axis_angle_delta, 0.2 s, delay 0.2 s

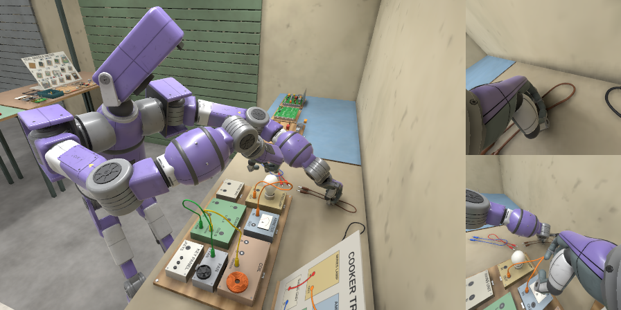R 462 238 251, -33 19 -92, 49 87 1, 14, tips 17 27 107, 17 67 108, 6 44 74, -10 40 66. L 583 568 -16, 14 -1 -99, -9 -100 0, 0, tips 18 -39 107, 19 -51 108, 7 -44 71, -10 -40 63. Base. Camera 868 -306 694, -60 62 -50, 71 70 1

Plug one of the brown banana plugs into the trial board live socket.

right position: 0.0 0.0 0.0; thumb: 0.0 -0.1 0.0; index: 0.0 0.0 0.0; middle: 0.0 0.0 0.0; ring: 0.0 0.0 0.0
left position: -0.4 0.0 2.7; rotation: 0.01 0.01 -1.00 1.4; thumb: 0.1 -0.6 -0.3; index: 0.1 0.6 -0.4; middle: 0.0 0.0 -0.5; ring: 0.0 0.0 -0.5
base: 0.0 0.0 0.0
